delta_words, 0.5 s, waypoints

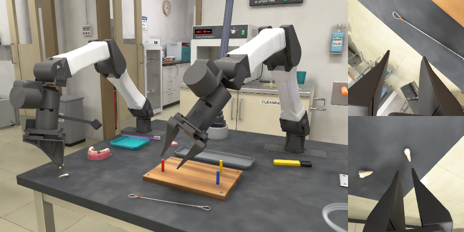R -314 307 743, -11 98 -18, 31 -14 -94, 17. L -4 254 635, -60 75 -27, 80 52 -30, 44. Camera 348, 0 23 97, 100 0 0

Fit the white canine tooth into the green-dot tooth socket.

R down 24 near 5 tipaway 1 ccw 2 tipright 1
